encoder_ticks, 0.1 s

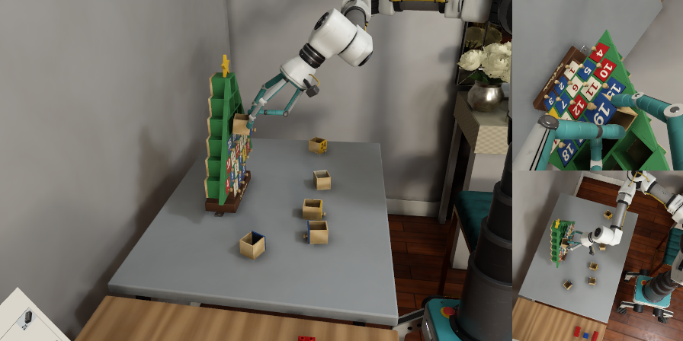R joints 93 36 -104 121 43 -78 92, 656 -49 244, 65 2 -76, 76 4 65, 44, tips 0 30 179, 25 12 201, -26 13 202. Torso joints 386. Camera 515 976 653, 12 -88 -47, -99 -12 -5
3106,2454,870,3426,2541,1165,3093,44,0,30,179,25,12,201,-26,13,202,386

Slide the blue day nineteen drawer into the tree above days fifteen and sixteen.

3095,2461,867,3417,2525,1183,3091,30,0,29,180,16,10,200,-17,11,200,386
